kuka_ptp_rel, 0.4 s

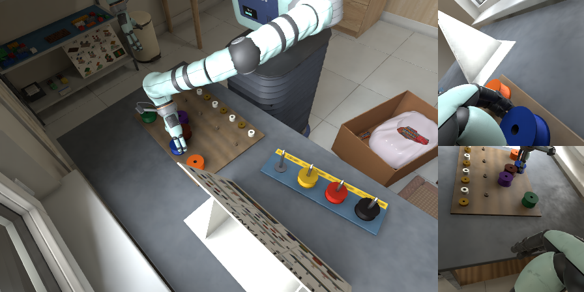R joints 40 94 -25 105 143 -93 12, 423 -367 901, -45 -3 -89, 64 69 -34, 81, tips 13 -10 103, 18 89 104, 3 90 105. L joints 102 17 -101 54 -139 113 -81, 617 80 774, 0 0 -100, -22 -98 0, 49, tips 13 -9 105, 20 -70 106, 6 -70 105. Torso joints 161. Base. Camera 873 617 1500, -38 -47 -80, -72 70 -7

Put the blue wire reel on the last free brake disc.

R: PTP_REL {A1 0.00, A2 0.06, A3 0.02, A4 0.14, A5 -0.02, A6 0.06, A7 0.08}
L: PTP_REL {A1 4.45, A2 4.42, A3 -0.54, A4 5.22, A5 2.17, A6 4.81, A7 0.27}
L: GRIP(33.6)
